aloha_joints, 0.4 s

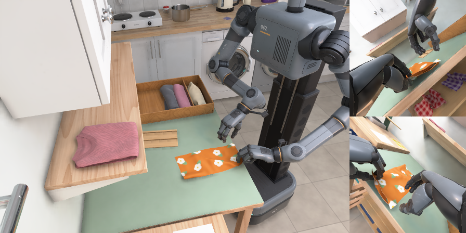R joints 21 21 -84 109 -27 -87 89, 381 71 878, 22 1 -98, 98 5 22, 44, tips 16 16 124, 26 77 125, 6 77 125, -13 40 66. L joints -34 22 -11 100 -54 31 61, 396 187 845, 51 -38 -77, -64 43 -64, 0, tips 17 -41 122, 24 -57 124, 6 -56 123, -14 -43 56. Torso joints 749. Base. Camera 956 689 1699, -34 -69 -64, -88 47 -5
[-0.593, 0.387, -0.198, 1.742, -0.941, 0.548, 1.060, 0.00, 0.017, -0.041, 0.122, 0.024, -0.057, 0.124, 0.006, -0.056, 0.123, -0.014, -0.043, 0.056, 0.367, 0.371, -1.460, 1.900, -0.473, -1.514, 1.555, 0.46, 0.016, 0.016, 0.124, 0.026, 0.077, 0.125, 0.006, 0.077, 0.125, -0.013, 0.040, 0.066, 0.749, 0.000, 0.000, 0.000]

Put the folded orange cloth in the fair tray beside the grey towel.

[-0.594, 0.388, -0.198, 1.744, -0.941, 0.547, 1.061, 0.00, 0.018, -0.051, 0.118, 0.024, -0.051, 0.122, 0.006, -0.052, 0.122, -0.013, -0.043, 0.056, 0.356, 0.299, -1.523, 1.813, -0.545, -1.542, 1.635, 0.49, 0.017, 0.015, 0.124, 0.026, 0.078, 0.125, 0.006, 0.078, 0.125, -0.013, 0.040, 0.066, 0.749, 0.000, 0.000, 0.000]
